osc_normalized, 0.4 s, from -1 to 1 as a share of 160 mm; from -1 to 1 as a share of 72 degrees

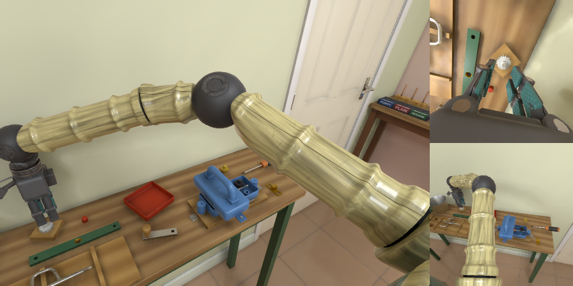R 847 245 939, 0 -1 -100, 100 -5 0, 34. Base. Camera 191 196 1514, 65 -54 -53, -60 -80 7

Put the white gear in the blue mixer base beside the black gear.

[0.003, -0.007, -0.047, 0.000, 0.000, 0.000, 0.62, 0.000, 0.000, 0.000]
